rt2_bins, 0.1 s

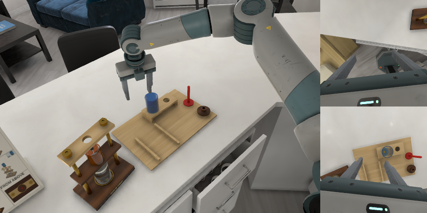R 723 -406 208, 17 -12 -98, -57 -82 0, 78. L 590 259 276, 0 0 -100, 0 -100 0, 128. Base. Camera 230 130 829, 43 -58 -70, -84 -54 -7

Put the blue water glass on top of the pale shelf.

0 129 116 120 127 126 137 99 128 128 128 128 128 128 0 128 128 128
